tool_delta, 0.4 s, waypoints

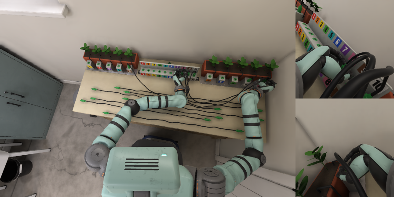R 589 843 340, 29 35 89, 95 -1 -31, 7, tips 15 26 91, 15 53 92, 5 37 62. L 135 869 426, 61 13 78, 79 -4 -61, 0, tips 18 -31 89, 17 -44 90, 6 -38 53. Base. Camera 940, -10 96 28, 99 10 0

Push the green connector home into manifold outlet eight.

R498500502500500500493t500506499i500492500m500500499 L501500500501499499509t497508502i499489501m500502506 B500500500
